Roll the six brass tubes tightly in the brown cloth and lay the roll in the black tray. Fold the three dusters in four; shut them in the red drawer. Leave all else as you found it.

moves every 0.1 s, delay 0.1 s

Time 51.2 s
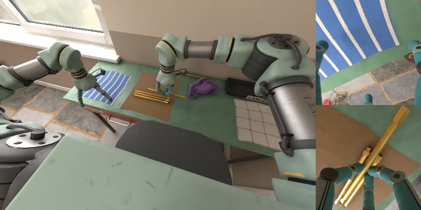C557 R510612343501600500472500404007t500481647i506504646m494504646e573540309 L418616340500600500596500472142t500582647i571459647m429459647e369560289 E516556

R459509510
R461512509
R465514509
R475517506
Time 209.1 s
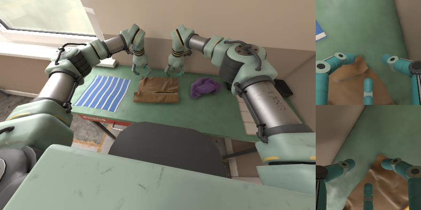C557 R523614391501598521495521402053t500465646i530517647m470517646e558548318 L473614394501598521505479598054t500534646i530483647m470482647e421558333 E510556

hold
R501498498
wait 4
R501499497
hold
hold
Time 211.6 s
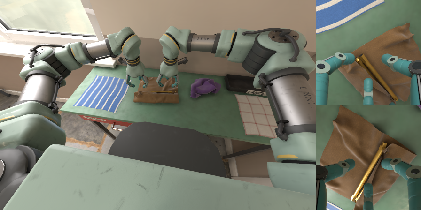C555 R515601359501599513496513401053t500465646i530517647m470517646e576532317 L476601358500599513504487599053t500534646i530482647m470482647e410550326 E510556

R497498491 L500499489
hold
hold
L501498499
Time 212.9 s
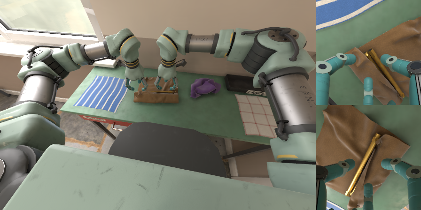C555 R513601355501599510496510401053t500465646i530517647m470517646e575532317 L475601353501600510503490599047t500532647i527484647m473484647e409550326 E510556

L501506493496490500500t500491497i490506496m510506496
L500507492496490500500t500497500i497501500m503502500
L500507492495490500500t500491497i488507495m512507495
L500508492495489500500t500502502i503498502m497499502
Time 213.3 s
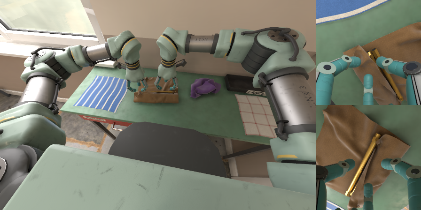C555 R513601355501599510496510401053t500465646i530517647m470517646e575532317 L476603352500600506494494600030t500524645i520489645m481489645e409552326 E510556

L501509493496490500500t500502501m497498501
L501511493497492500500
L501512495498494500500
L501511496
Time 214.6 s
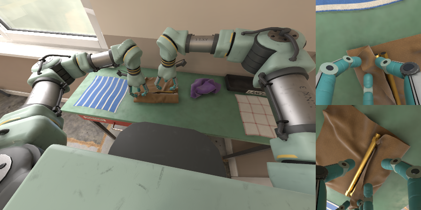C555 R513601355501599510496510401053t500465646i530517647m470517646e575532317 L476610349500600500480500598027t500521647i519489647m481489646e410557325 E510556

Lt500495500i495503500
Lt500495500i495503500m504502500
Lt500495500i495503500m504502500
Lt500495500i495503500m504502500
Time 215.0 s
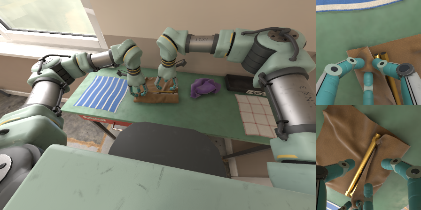C555 R513601355501599510496510401053t500465646i530517647m470517646e575532317 L476610349500600500480500598017t500516647i514492647m485491646e410557325 E510556

Lt500495500i495503500m504503500
Lt500495500i494503499m504503500
Lt500494500i494503499m504503500
Lt500494499i495503499m504502500
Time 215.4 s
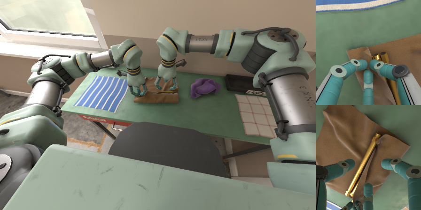C555 R513601355501599510496510401053t500465646i530517647m470517646e575532317 L476610349500600500480500598006t500510647i508495647m489494647e410557325 E510556

Lt500494500i495504500m505503500
Lt500493499i494505499m505503500
Lt500497499i498502498m506503499
Lm508504498
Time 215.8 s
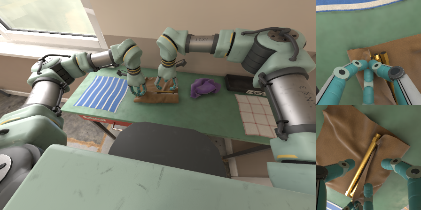C555 R513601355501599510496510401053t500465646i530517647m470517646e575532317 L476610349500600500480500598003t500508649i507494649m490495649e410557325 E510556

Lt500489495i488508493m511506494
Lt500478488i474516482m524514483
Lt500468479i463522467m534520468
Lt500466475i460524461m538522462
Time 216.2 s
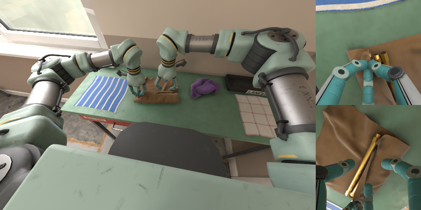C555 R513601355501599510496510401053t500465646i530517647m470517646e575532317 L476610349500600500480500598001t500507648i507495649m492495649e410557325 E510556

hold
hold
Lm537521463
hold
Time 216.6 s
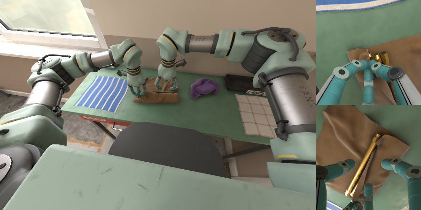C555 R513601355501599510496510401053t500465646i530517647m470517646e575532317 L476610349500600500480500598001t500507648i507495648m492496648e410557325 E510556

L501498500500501500500
L501496500500502500500
L502492501500504500500
L502488501500505500500
L503484502500507500500
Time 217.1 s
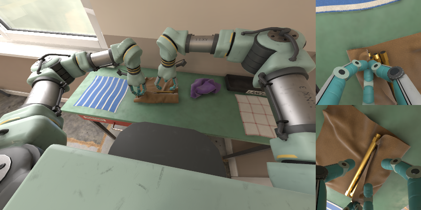C555 R513601355501599510496510401053t500465646i530517647m470517646e575532317 L476609349500600500482500598001t500507648i507495648m492496648e410557325 E510556

L503483502500507500500
L503482502500508500500
L503483503500508500500
L503483503500509500500
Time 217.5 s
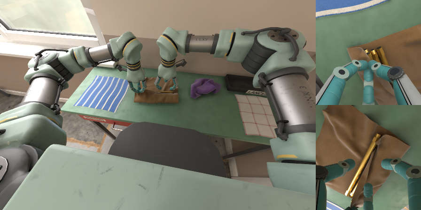C555 R513601355501599510496510401053t500465646i530517647m470517646e575532317 L476604350500600500490500599001t500507648i507495648m492496648e411553326 E510556

L503483504500510500500
L503484503500510500500
L503486503500508500500
L502490501500506500500
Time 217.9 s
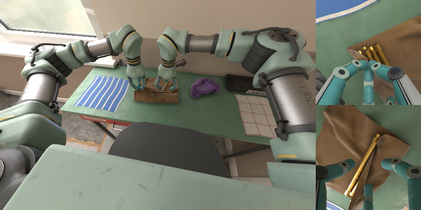C555 R513601355501599510496510401053t500465646i530517647m470517646e575532317 L477599351500600500500500600000t500507648i507495648m492496648e412549327 E510556

hold
hold
hold
hold
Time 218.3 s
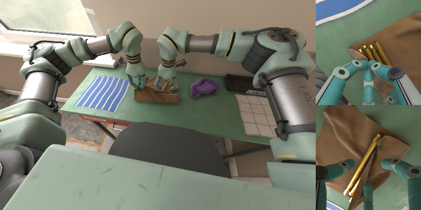C555 R513601355501599510496510401053t500465646i530517647m470517646e575532317 L477598352500600500504500600000t500507648i507495648m492496648e412547327 E510556

R500500499497499500500t500508500i495497499m507496500
R499500498494498500500t500510500m508495500
R497502498489496500500t500504500i495497500m504498500
R496502497486495500500t500504500i496498500m504498500
R495503497484494500500i496498500
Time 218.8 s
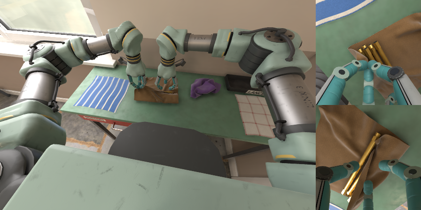C555 R513601355501600503498503400040t500473646i525514646m476514646e573532318 L477598352500600500504500600000t500507648i507495648m492496648e412547327 E510556

R496503497483493500500t500503499i496498498m505498498
R495504496482493500500t500512495i485491493m516491493 L501498499
R495505496482493500500t500503499i496497499m505497499
R495508497484494500500t500509497i489494496m511494496
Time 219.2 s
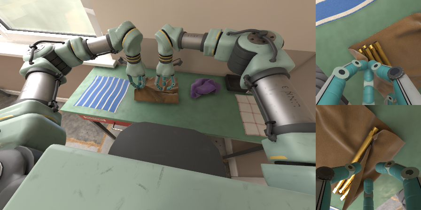C555 R511603354502599484505484401021t500480644i516509643m485509643e566534319 L477598352500600500504500600000t500507648i507495648m492496648e412547327 E510556

R496512497486495500500t500493503i507504504m492505504
R498517498490496500500
R499519498
R500515498
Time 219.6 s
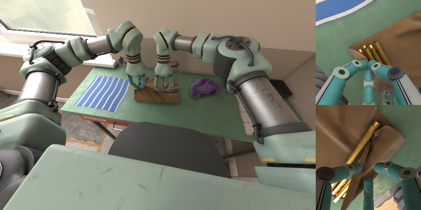C555 R510607353503595470511470405029t500476646i519511646m481511646e556538319 L477598352500600500504500600000t500507648i507495648m492496648e412547327 E510556

R501508498
Rm499500500
hold
hold
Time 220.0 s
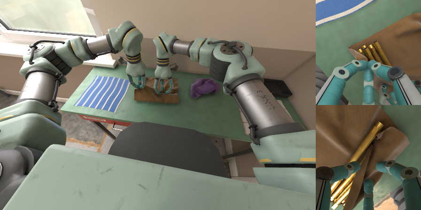C555 R510610353504595469511469406033t500475646i521512646m479512646e554540319 L477598352500600500504500600000t500507648i507495648m492496648e412547327 E510556

R501499500t500504500i497498500m503498500
R501500501i496498500m504498500
R500500502t500504500i496498500m504498500
R500500502t500504500i496498500m504498500
R500500502t500504500i496498500m504497500
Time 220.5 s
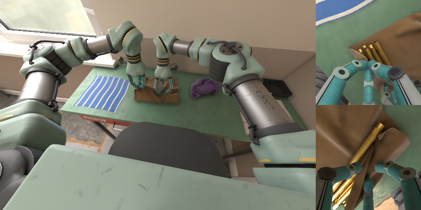C555 R510610353504595469511469406026t500478646i518511646m482511647e554541319 L477598352500600500504500600000t500507648i507495648m492496648e412547327 E510556

R500500502t500504500i496498500m504497500
R501500502t500504500i496498500m504497500
R501500502t500504500i496497500m504498500
R500500502t500504500i496497500m505498500
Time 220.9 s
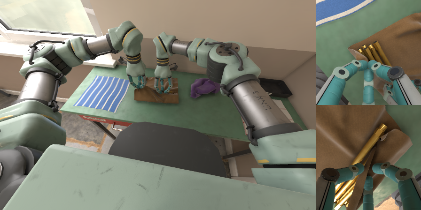C555 R510611355504595469511469406017t500483646i514508647m486508647e552541319 L477598352500600500504500600000t500507648i507495648m492496648e412547327 E510556

R500500502t500504500i496497500m505498500
R500500502t500504500i495498500m505497500
R500500502t500504500i495498500m505497500
Rt500504500i495497500m505497500
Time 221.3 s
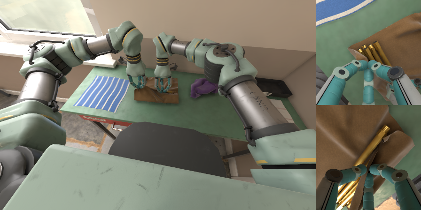C555 R509611356504595469511469406006t500488646i510505647m491505647e550542319 L477598352500600500504500600000t500507648i507495648m492496648e412547327 E510556

Rt500504500i495497500m505497500
Rt500505500i495497499m506497499
Rt500506500i493496499m506496499
Rt500504499i495496498m504497498
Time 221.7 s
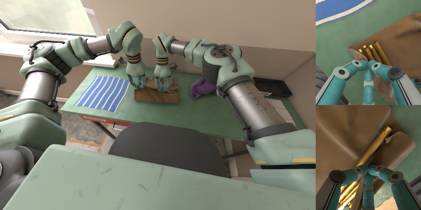C555 R509612357504595469511469406001t500490648i507504648m494504648e549542319 L477598352500600500504500600000t500507648i507495648m492496648e412547327 E510556

Rt500515492i481488488m518489488
Rt500527483i468481473m532481473
Rt500534475i460477459m539477460
Ri461477460
hold
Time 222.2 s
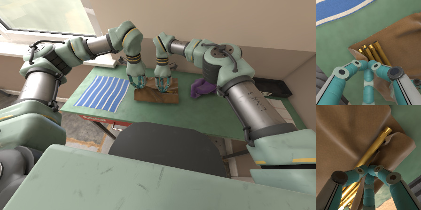C555 R509611357503595469511469406000t500492648i506504649m496504648e549542319 L477598352500600500504500600000t500507648i507495648m492496648e412547327 E510556

hold
hold
hold
hold
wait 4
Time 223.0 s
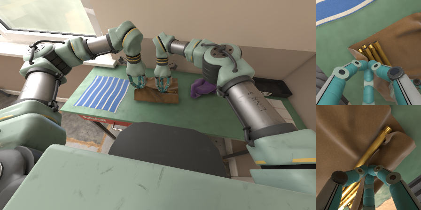C555 R509612357504595469511469406000t500492648i506503649m496504649e549542319 L477598352500600500504500600000t500507648i507495648m492496648e412547327 E510556

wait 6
R501496497501501500500
R501494496502502500500
R501490495504503500500
R501488495505504500500
R501486494506505500500
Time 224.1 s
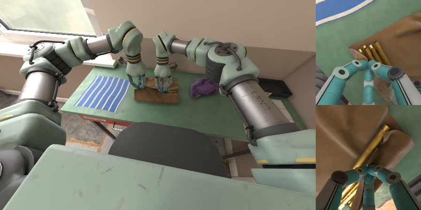C555 R509610356503596471509471405000t500492648i506503649m496504649e551541319 L477598352500600500504500600000t500507648i507495648m492496648e412547327 E510556

R501486494506505501500
R500487494506505501500
R501490495505504501500
R500493496
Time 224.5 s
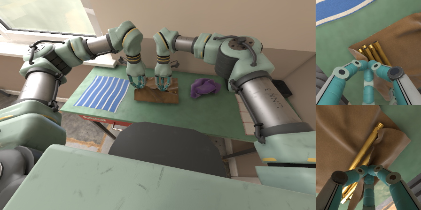C555 R509606355501597477504477403000t500492648i506503649m496504649e558538319 L477598352500600500504500600000t500507648i507495648m492496648e412547327 E510556

hold
hold
hold
hold
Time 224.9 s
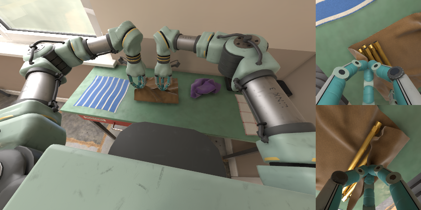C555 R509605355501598479503479402000t500492648i507503649m497504648e560536319 L477598352500600500504500600000t500507648i507495648m492496648e412547327 E510556

hold
hold
hold
hold
hold
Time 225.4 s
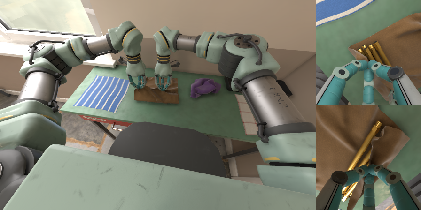C555 R509605355501598479503479402000t500492648i507503649m497504648e560536319 L477598352500600500504500600000t500507648i507495648m492496648e412547327 E510556

hold
hold
hold
hold
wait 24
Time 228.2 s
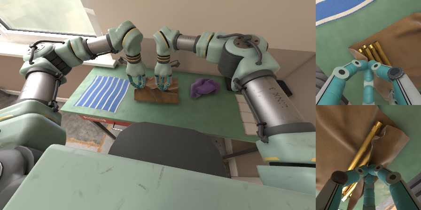C555 R509605355501598479503479402000t500492648i507503649m498504648e560536319 L477598352500600500504500600000t500507648i507495648m492496648e412547327 E510556

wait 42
R501498498
R501496498501501500500
R501494497502501500500
R501490496503502500500
R502488495504502500500
R502485495505502500500
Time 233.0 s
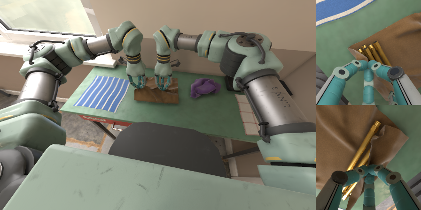C555 R509604354500598481502481402000t500492648i507503649m497504648e561536319 L477598352500600500504500600000t500507648i507495648m492496648e412547327 E510556

R502485495505502500500
R501485495505502500500
R502485495505503500500e509495499
R502484495505503500500
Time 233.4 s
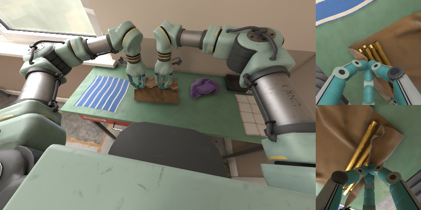C555 R509600353500599486500486401000t500492648i507503649m497504648e564532319 L477598352500600500504500600000t500507648i507495648m492496648e412547327 E510556

R502485495505503500500
R501487496504502500500
R501489496503502500500
R500493497502501500500
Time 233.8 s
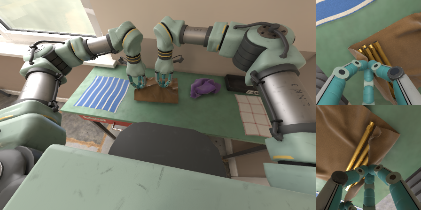C555 R510596352500600491497491400000t500492648i507503649m497504648e568530318 L477598352500600500504500600000t500507648i507495648m492496648e412548327 E510556

R501495498
hold
R501498499
hold
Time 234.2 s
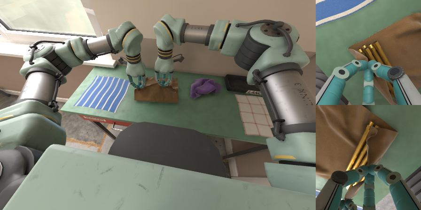C555 R510594352500600493496493400000t500492648i507503649m497504648e569529318 L477598352500600500504500600000t500507648i507495648m492496648e412548327 E510556

hold
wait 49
R501501501 L501500502499500500500
R501503505499500500500 L501501505497500501500
R502506510 L502504509495500501500
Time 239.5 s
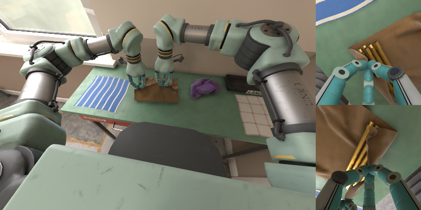C555 R510595352500600493496493400000t500492648i507503649m498504648e568529318 L477598352500600500504500600000t500507648i507495648m492496648e412548327 E510556

R502508513498500500500 L502505512493500501500
R502511515497500500500 L502507514492500500500
R502512515496500500500 L502508514493500500500
R502514514496500501500 L502510513494500500500
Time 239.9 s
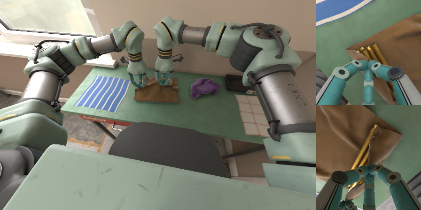C555 R510597356500600491496491401000t500492648i507503649m498504648e565531318 L478600355500600493504507600000t500507648i507495648m492496648e415548329 E510556

R502514513496500501500 L502512512495500501500
R502516512496500501500 L502513511496500501500
R502517510496500500500 L502513511496500501500
R502518508496500500500 L501513509496500500500
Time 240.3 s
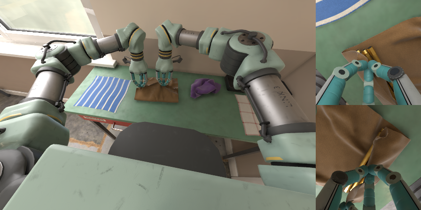C555 R510602361499599486496486401000t500492648i507503649m498504648e560535319 L478604360499599486504514599000t500507648i507495648m492496648e419549330 E510556

R501519506496500500500 L501514508495500500500
R501519504496500500500 L501515507496500500500
R501519503 L501516505497500500500
R501517500 L501514504
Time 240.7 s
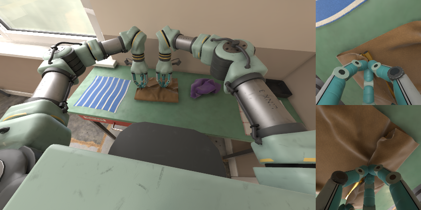C555 R510608363499598481496481402000t500492648i507503649m498504648e554540319 L478608362499598481504519598000t500507648i507495648m492496648e422551331 E510556

R501513499 L501510502
R501508498500500500500 L501505500
L501502499
hold
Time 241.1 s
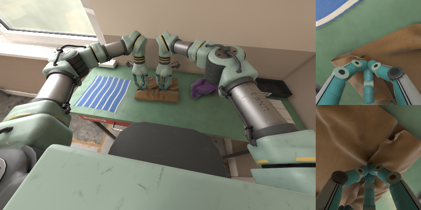C555 R510613364499598479496479402000t500492648i507503649m498504648e552544319 L478613364499598480504520598000t500507648i507495648m492496648e424553331 E510556

hold
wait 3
R501498497
hold
R501498497
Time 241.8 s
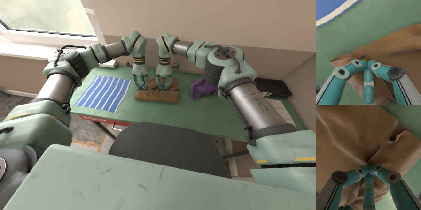C555 R510614364499598479496479402000t500492648i507503649m498504648e551544319 L478613364499598480504520598000t500507648i507495648m492496648e424553331 E510556

hold
hold
hold
hold
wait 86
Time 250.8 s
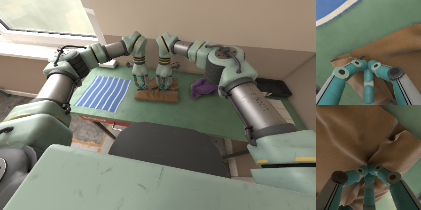C555 R510614364499598479496479402000t500492648i507503649m498504648e552544319 L478613364499598480504520598000t500507648i507495648m492496648e424553331 E510556

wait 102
R501499499 L501499500
R501499500 L501499502
R501499501 L501499504
R501499502 L501500506
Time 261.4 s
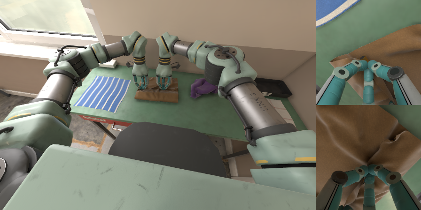C555 R510614364499598479496479402000t500492648i507503649m498504648e552544319 L478613364499598480504520598000t500507648i507495648m492496648e424553331 E510556

R501500502 L501501507
R501501502 L501502507
R501502502 L501503507
R501503501 L501504506
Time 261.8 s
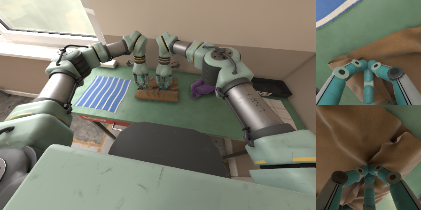C555 R510614365499598479496479402000t500492648i507503649m498504648e549545319 L478614367499598480504520598000t500507648i507495648m492496648e426553332 E510556

R501503501 L501504505
L501504503
hold
hold
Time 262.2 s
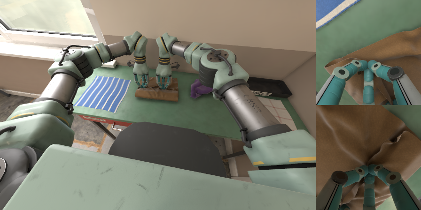C555 R510615366499598479496479402000t500492648i507503649m498504648e547546319 L478615369500598480504520598000t500507648i507495648m492496648e427554332 E510556

L500499499
hold
hold
hold
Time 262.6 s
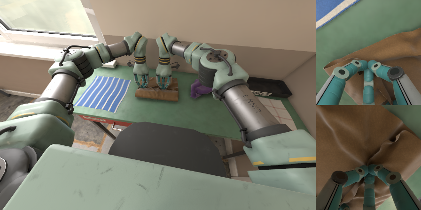C555 R510615366499598479496479402000t500492648i507503649m498504648e547546319 L478615369499598480504520598000t500507648i507495648m492496648e427554332 E510556

hold
hold
hold
hold
